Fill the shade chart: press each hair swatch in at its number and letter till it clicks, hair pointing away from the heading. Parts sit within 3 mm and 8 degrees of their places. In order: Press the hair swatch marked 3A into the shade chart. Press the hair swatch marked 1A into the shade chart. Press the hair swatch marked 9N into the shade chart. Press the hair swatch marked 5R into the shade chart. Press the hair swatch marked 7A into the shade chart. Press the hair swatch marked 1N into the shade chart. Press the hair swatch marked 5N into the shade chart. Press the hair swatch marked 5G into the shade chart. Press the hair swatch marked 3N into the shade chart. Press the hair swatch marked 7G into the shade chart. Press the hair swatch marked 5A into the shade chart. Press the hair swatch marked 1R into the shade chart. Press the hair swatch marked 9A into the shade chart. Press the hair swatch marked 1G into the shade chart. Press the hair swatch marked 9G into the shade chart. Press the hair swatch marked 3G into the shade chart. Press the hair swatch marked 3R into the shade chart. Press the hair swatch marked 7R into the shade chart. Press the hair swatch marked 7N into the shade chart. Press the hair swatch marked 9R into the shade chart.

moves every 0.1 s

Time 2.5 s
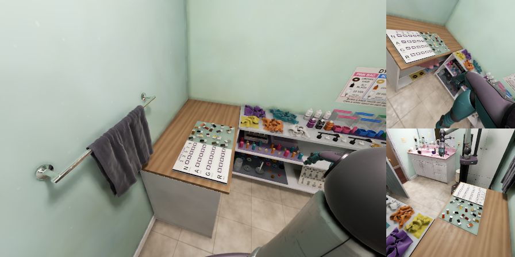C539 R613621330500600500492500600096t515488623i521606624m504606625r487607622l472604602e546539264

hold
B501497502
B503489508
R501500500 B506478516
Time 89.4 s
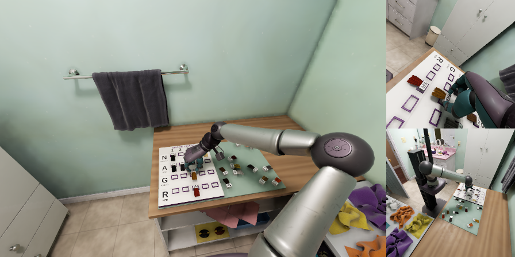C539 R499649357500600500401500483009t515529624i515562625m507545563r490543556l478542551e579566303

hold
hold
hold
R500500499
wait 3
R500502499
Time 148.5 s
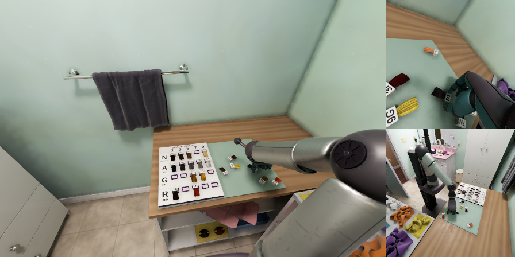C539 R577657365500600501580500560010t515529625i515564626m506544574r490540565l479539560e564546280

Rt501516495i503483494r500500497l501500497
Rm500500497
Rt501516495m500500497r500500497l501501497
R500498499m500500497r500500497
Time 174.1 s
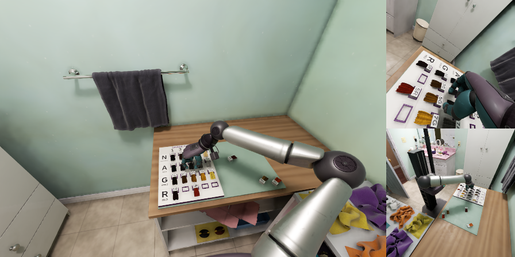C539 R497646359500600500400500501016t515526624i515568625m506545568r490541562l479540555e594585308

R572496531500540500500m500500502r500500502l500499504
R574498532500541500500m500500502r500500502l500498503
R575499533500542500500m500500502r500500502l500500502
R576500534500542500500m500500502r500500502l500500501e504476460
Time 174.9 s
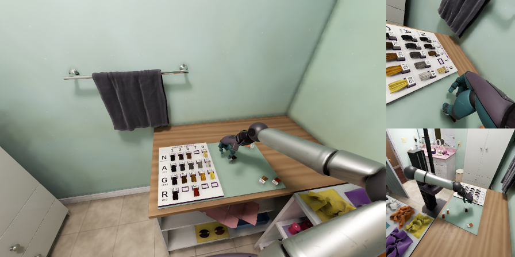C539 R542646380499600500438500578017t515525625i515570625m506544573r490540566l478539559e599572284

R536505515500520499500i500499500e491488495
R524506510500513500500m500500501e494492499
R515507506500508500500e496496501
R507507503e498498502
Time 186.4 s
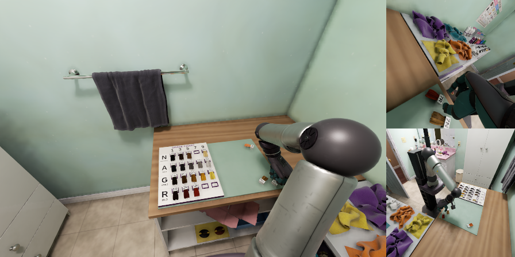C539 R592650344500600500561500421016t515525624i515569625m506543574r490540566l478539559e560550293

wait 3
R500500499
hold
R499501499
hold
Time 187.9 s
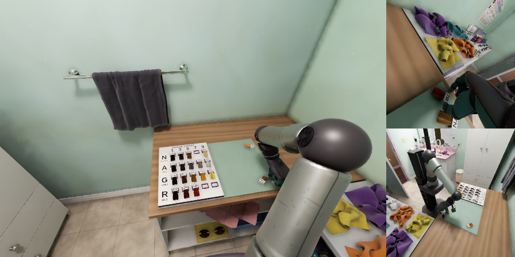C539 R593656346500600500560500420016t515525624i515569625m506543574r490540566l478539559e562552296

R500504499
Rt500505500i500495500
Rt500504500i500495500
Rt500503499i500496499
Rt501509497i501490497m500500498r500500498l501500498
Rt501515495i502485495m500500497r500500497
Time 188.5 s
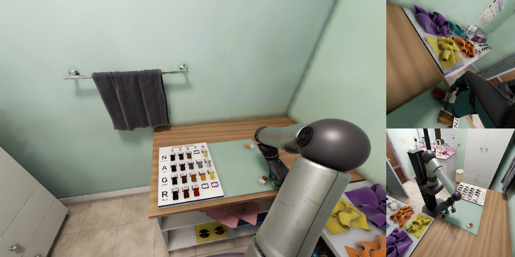C539 R593657346499600500560500420009t515530624i515564625m506543573r491540565l479539558e563552297

Ri502485495m500500497l501500497
R500500499t501516495i502485495m500500497r500500497
R500498499m500500497r500500497l500500498
R500489499m500500497l500500498
R499478499501499500500t501515496m500500497r499500497l500500498
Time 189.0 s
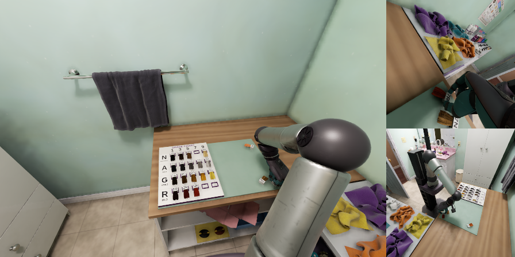C539 R593656346499600500560500420008t515531624i515563625m506544569r491540561l479539555e562552297

R495469499501492499500e490487481
R489465498501483499500m500500497r500501497l500501498
R479468498500468499500
R470473498500455500500m500500497r500501498l500501498
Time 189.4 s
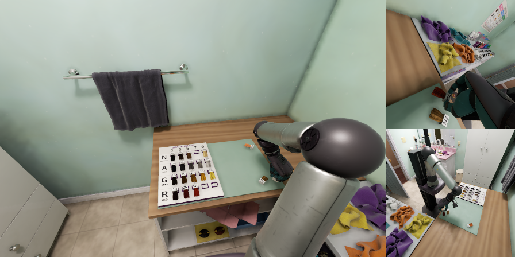C539 R591647346500600501571500430008t515530624i515563625m506544565r490541558l479540553e558547290

R462482497500446500500
R459489497500440500500
R458495496500438499500m500501499r500501499l500501499
R458498496500437499500
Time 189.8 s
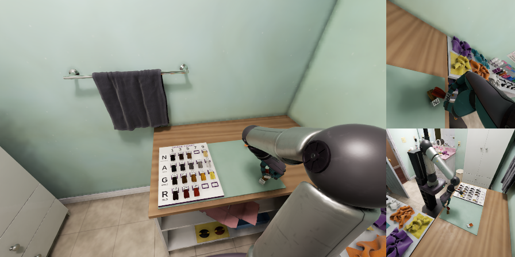C539 R579642346500600501598501482008t515530624i515563625m506544564r490541557l478541552e547540275

R457499496500436499500
R457499496500436500500r499502499
R458499496500438500500
R460500496500440500500
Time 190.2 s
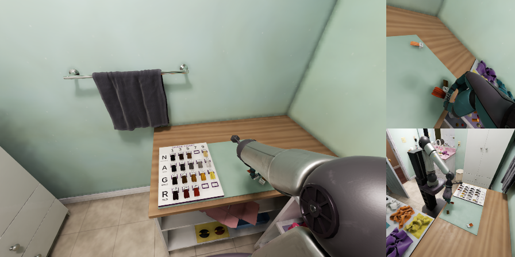C539 R567642345500600500591500541008t515530624i515563625m506545563r490543556l478542551e536538258

R465499497501446500500
R470499498501453500500
R474498500501459500500
R477498500501462500500
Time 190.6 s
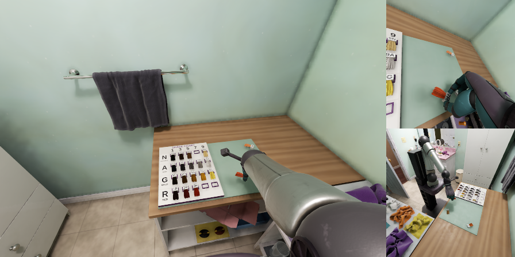C538 R555642344500600499551501586008t515530624i515563625m506545563r490543556l478542551e530538249

R478499500501464500500
R478499499501464500500
R477500499501464500500
R476500499501462500500
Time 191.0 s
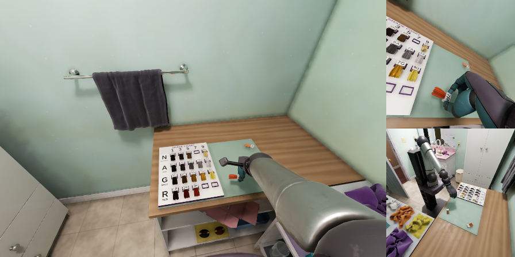C538 R548642344500600499515501599008t515530624i515563625m506545563r490543556l478542551e532538246

R474500499501460500500
R472499499501457500500
R468498499501451500500
R464498499501445500500
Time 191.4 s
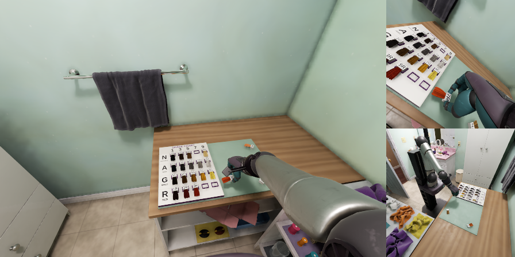C538 R540642343500600499471501596008t515530624i515563625m506545563r490543556l478542551e535538249

R460498499501440500500
R458499499501437501500
R458501498501436501500
R458502497500436501500
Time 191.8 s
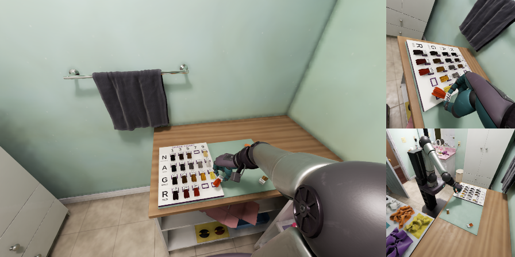C539 R527642343501600500420501559008t515530624i515563625m506545563r490543556l478542551e535538261

R462504497500441501500
R467506497499448501500
R474509498499458501500
R479510498500468501500
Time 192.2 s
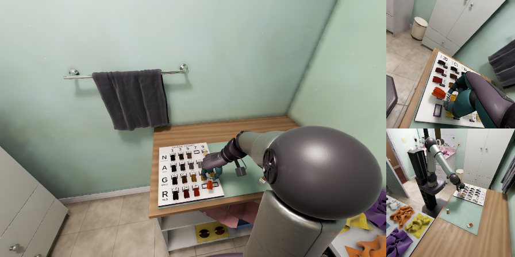C539 R516644342501600500400501505008t515530624i515563625m506545563r490543556l478542551e533539275

R486511498500478500500
R491512498500486500500
R496512499
R498511499
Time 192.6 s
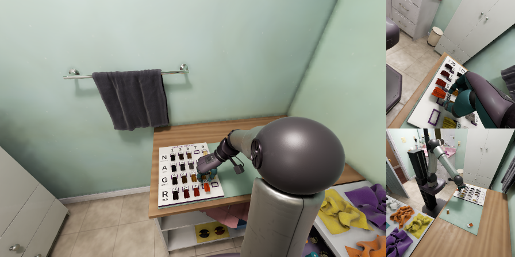C539 R512647342500600500401500485008t515530624i515563625m506545563r490543556l478542551e532541281

R500509499
R501506499
R501504499
hold
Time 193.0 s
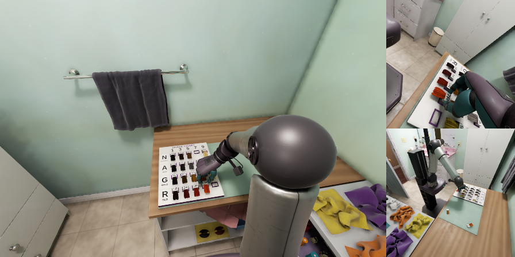C539 R512650342500600500401500484008t515530624i515563625m506545563r490543556l478542551e532542283

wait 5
R501499499
hold
hold
R502501499
R502504498
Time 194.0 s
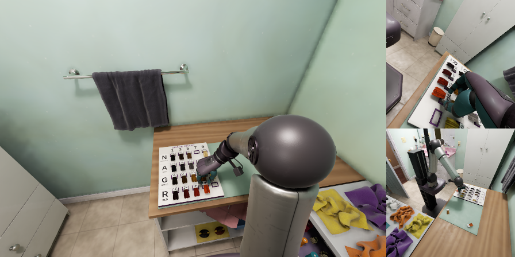C539 R512650342500600500401500485008t515530624i515563625m506545563r490543556l478542551e532542283

R502507498
R501508499
R501507499
R501505499
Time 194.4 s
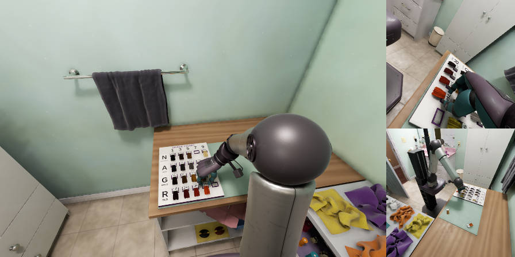C539 R512652341500600500401500485008t515530624i515563625m506545563r490543556l478542551e532542285

hold
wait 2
R501503499t502526490i505474489m500500501r500499501l501500501
R501505499t505539480i508462479
R501509499t505542478i508460477
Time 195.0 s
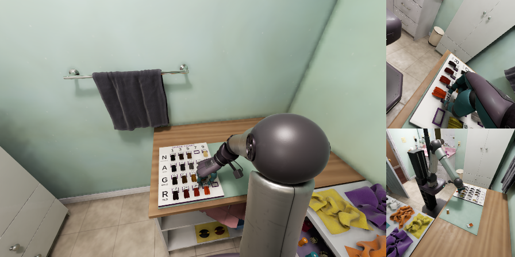C539 R513653342500600500401500485007t515532624i515563625m506544564r490542557l478542552e532542285

R500512499i509459476m500500499r500501500
R500514499r500501499l500500499
R500515499t506541478
R500515499
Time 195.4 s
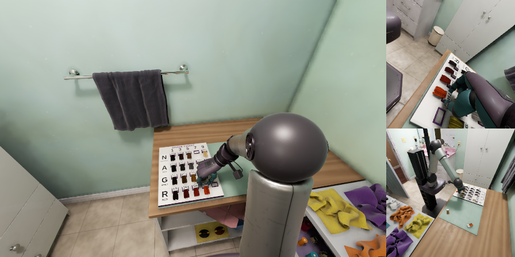C538 R513654342500600501401500485006t514533623i515564625m506544563r490543556l478542551e532543287

hold
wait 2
R499507499t503521492i504477492
R499501499t500499500i500499500
R499498499t500498500i500502500
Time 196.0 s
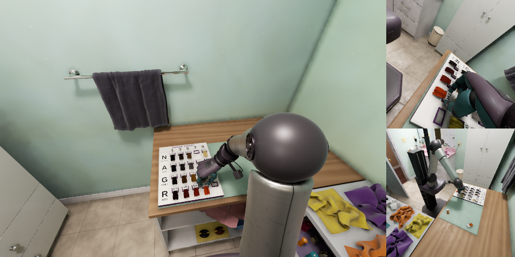C538 R512654342500600501401500485007t514533623i515564625m506544563r490543556l478542551e532543286

R500495499t500497500i500504500
R500487499
R502480500i500502500
R510478500500504500500i500499500
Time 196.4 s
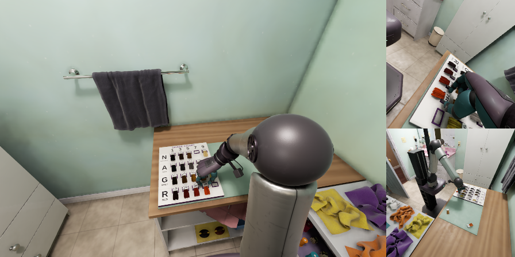C539 R513652341500600500401500485012t514529623i515568625m506544563r490543556l478542551e532542284

R522480502500509500500t501497500i500499500m500499505r500500503l500499501
R542485504500518500500t501496501i500500501m500499506r500499504l501498505
R559489507500525500500m500500506r500496505l500499504
R572493508500530501500m500500502r500498506l500499503
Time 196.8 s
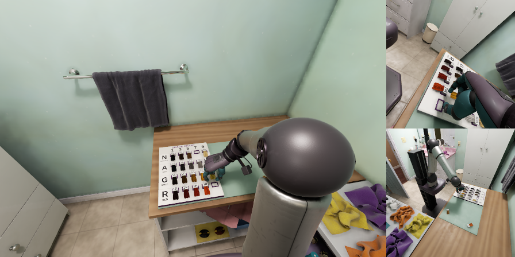C539 R522646343500600500400500499015t515526624i515568625m506543568r490542560l478540554e534541279

R578496508500533501500m500500502r500500504l501498503
R581497508500534500500m500500502r500501504l501498503
R582499508500534500500r500500502
R583500509500534499500m500500502
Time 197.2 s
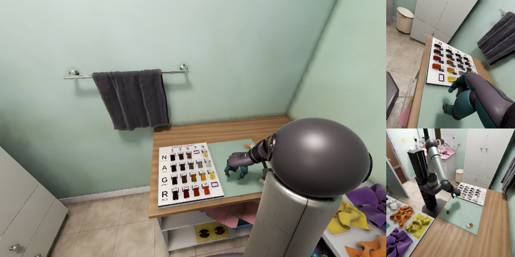C539 R546645346499600500406499534016t515525624i515568626m506543570r490541565l479538558e538541280

R582502509500534499500i500501500m500500502r500499501l500501501
R575503508500531499500m500500502
R565504506501527499500m500500502
R551505504501521500500m500500502l500500501
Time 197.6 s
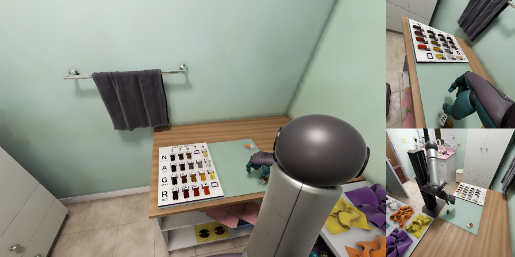C539 R570646349500600500423500563016t515525624i515570626m507543572r490540566l478539559e543543285

R539505503501516500500i500499500e508506514
R526506502500511500500
R516507501500507499500
R508508501500504499500
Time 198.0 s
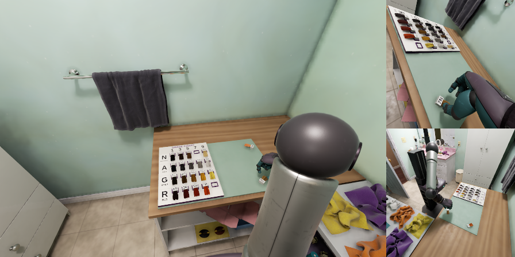C539 R580648350499600500433499574016t515525624i515569626m507543574r490540566l478539559e545544289

R504509500
R501508499
R500506499
hold
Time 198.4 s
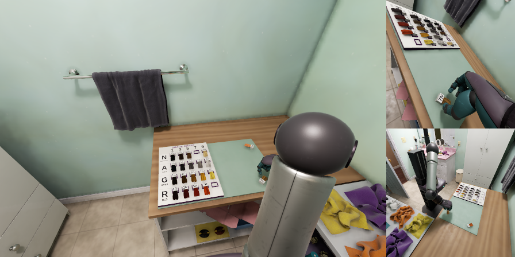C539 R581650350500600500434500575016t515525624i515569626m507543574r490540566l478539559e546545290

hold
hold
hold
hold
R497506496
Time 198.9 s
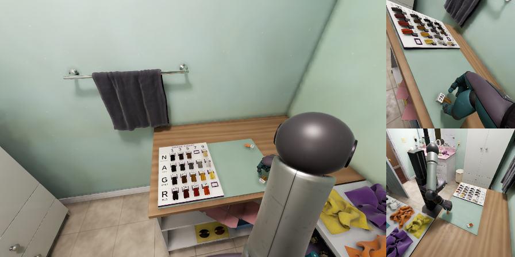C539 R581651350500600500434500575016t515525624i515569626m507543574r490540566l478539559e546545291

R495511494
R494515494
R496515495
R498511497
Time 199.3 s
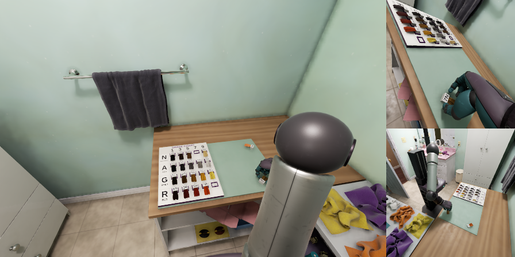C539 R579655349500600500434500575016t515525624i515569626m507543574r490540566l478539559e547546291

R499507498t500504500i500494500
hold
R500502499t500504500i500494499
Rt500504500i500493499
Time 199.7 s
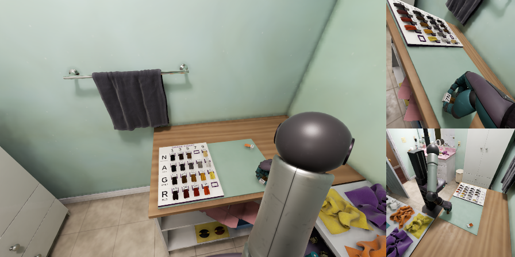C539 R579656348500600500434500575010t515528624i515564626m507543574r490540566l478539559e547546292

Rt500503500i500495499
Rt501508498i502490497m500500498r500501498l501501498
Rt501514496i502485495m500500497r500500497
Rt501515495i502484495m500500497l501501497
Rt501516495i502484495m500500497r500500497
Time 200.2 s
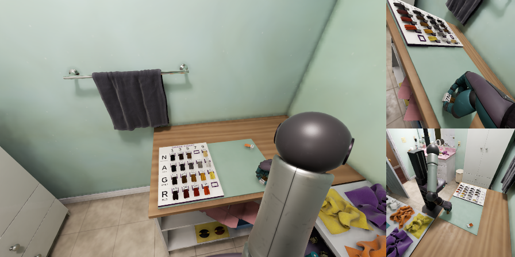C539 R579656348500600500434500575009t515529624i515562625m507543571r490540564l479540557e547546292

R500498499m500500497r500500497l501500498
R500489499m500500497r500500497l500500498
R498478500500501500500m500500497r500500497l500500498
R490469505500507500500
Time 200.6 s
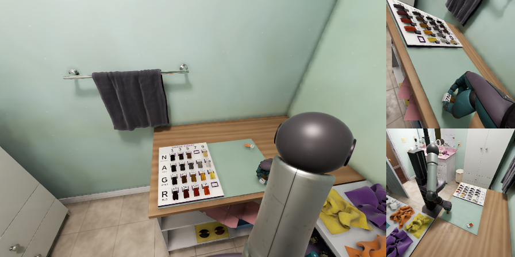C539 R579654348500600500434500575008t515529624i515562625m507544568r490540560l479540555e546545291

R480465511500516500500m500500497r500501497l500501498
R463468521500530500500
R449474529500541500500m500500497r500501498l500501498
R446482531500543500500
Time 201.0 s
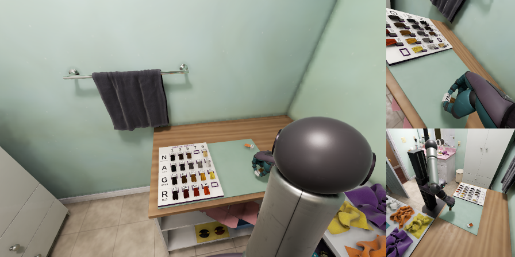C539 R573646352500600499449501586009t515529624i515562625m507544565r490541558l479541553e538541279

R450489528501540500500
R457494524501535500500m500501499r499501499l500501499
R461496522502532501500
R464497522502530501500e480500496
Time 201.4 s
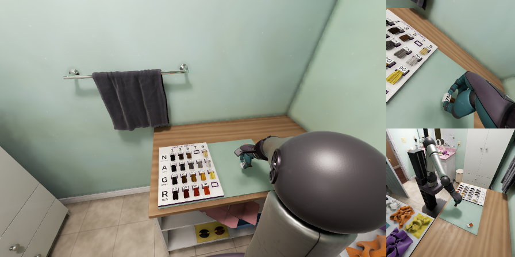C539 R556642362501600498493502600009t515529624i515562625m507544563r490542557l478542551e533539270

R466498521502528501500r500502499
R466499520501527500500
R466498520501526500500
R466498520501527500500e448510512
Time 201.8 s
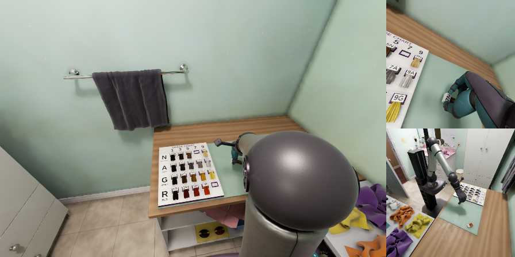C539 R546642368500600499522501598009t515529624i515562625m507545563r490543556l478542551e524540271

R461498524501532500500
R453498528501538500500e413532520
R444497533501545499500e401547524
R437498537501551499500
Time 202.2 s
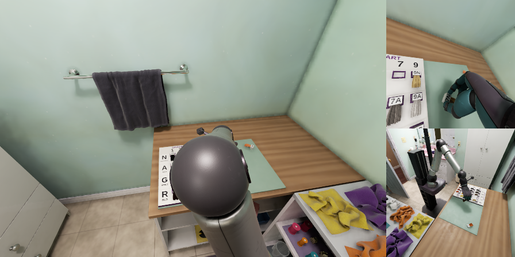C539 R533642376499600499556501583009t515529624i515562625m507545563r490543556l478542551e501547277

R433500539501554499500
R436505536501551499500
R443508531501545500500
R456511523500536500500
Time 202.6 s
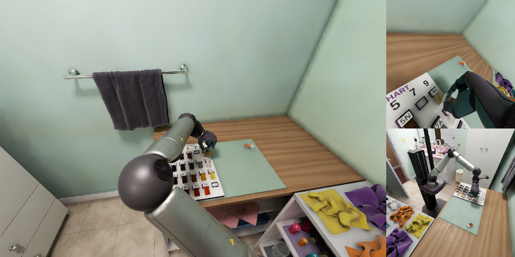C539 R514643388500600500591500543009t515529624i515562625m507545563r490543556l478542551e476569288

R467511517500528501500
R479512511500518500500
R487513506500511500500
R494512503
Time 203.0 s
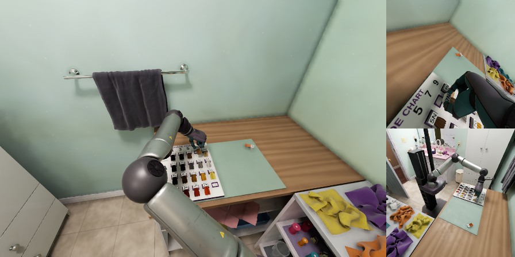C539 R505646392500600500598500520009t515529624i515562625m507545563r490543556l478542551e472580297

R498511501
R500507500500501501500
R501505500
hold
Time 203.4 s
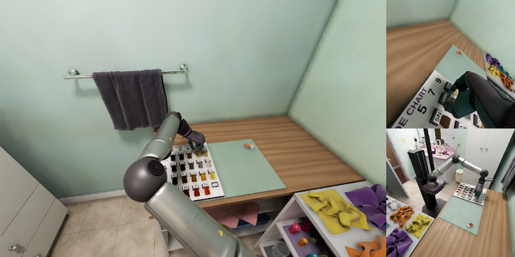C539 R504649393500600500599500517009t515529624i515562625m507545563r490543556l478542551e472582298

R501501499
R501500499
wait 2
R502502500500501500500
R502505500500502500500
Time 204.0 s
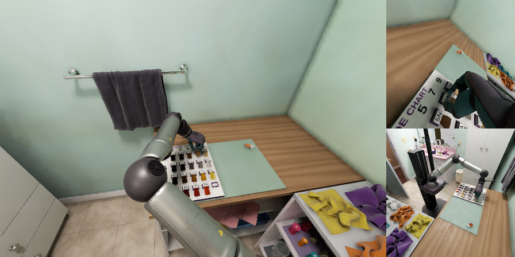C539 R504650393500600500599500517009t515529624i515562625m507545563r490543556l478542551e472582298

R502508500
R501509500500502500500
R501507499
hold
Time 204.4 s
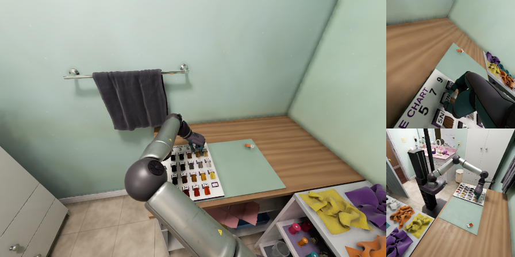C539 R504653393500600500599500514009t515529624i515562625m507545563r490543556l478542551e471583299

R501502499
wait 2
R501503499t503526490i505474489m500500501r500499501l501500501
R501507499t505540481i508462479
R501511499t506542478i509459476
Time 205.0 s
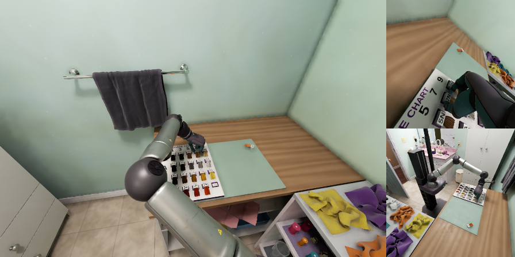C539 R504653393500600500599500514008t515530624i515562625m507545563r490543556l478542551e471584300

R501515499t506543477i509459475r500500499
R501517499t506542478m500501499r500501499l500500499
R501519499i509458475
R501519499
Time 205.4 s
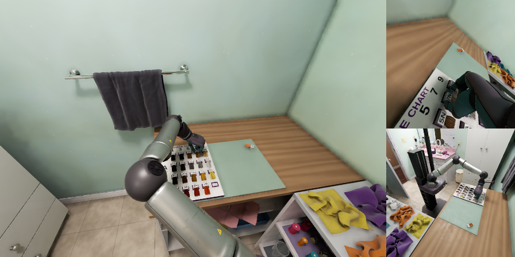C538 R504654394500600501599500514007t514532623i515563625m507545563r490543556l478542551e471584301

hold
hold
R502510499t505532486i507466484
R502502499t501511497i502488497
